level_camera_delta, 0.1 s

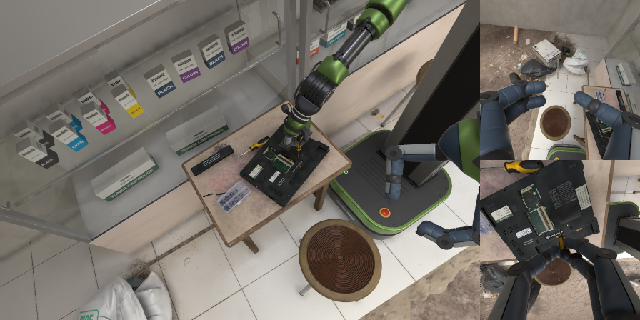R 53 800 479, 2 100 5, 85 -5 52, 0, tips 0 -7 144, 12 13 146, -12 6 146. L 148 373 96, -65 64 -40, -52 -1 85, 38, tips 0 28 129, 12 -27 130, -12 -27 130. Camera 1608, -16 87 46, 98 18 0

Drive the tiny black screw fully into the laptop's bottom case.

R503503501501539501500t500509496i500489496m500498499 L500500500500500500499t500500500i500500500m500500500
